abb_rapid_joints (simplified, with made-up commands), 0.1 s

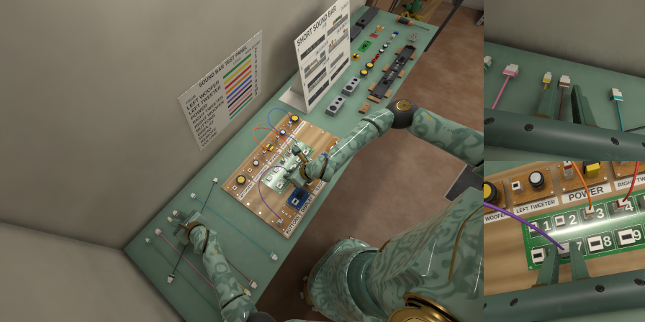R joints 96 8 -104 92 76 -84 110, 556 37 58, 50 8 -86, 16 -99 0, 17. L joints 62 49 -62 63 36 -31 -123, 723 469 31, 83 15 -54, 18 -98 -1, 23. Torso joints 255. Base. Camera 357 392 869, 40 -28 -87, -66 -75 -6
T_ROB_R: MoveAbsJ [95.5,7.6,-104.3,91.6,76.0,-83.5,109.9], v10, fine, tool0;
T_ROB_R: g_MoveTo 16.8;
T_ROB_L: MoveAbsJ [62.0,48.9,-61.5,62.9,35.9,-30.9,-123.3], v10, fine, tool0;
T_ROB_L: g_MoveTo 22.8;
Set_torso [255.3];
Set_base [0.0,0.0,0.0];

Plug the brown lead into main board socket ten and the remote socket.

T_ROB_R: MoveAbsJ [94.3,7.3,-104.7,90.5,74.6,-82.6,109.5], v50, fine, tool0;
T_ROB_R: g_MoveTo 0.1;
T_ROB_L: MoveAbsJ [62.8,45.8,-62.5,57.1,35.4,-27.6,-125.1], v300, fine, tool0;
Set_base [-0.1,0.1,0.0];
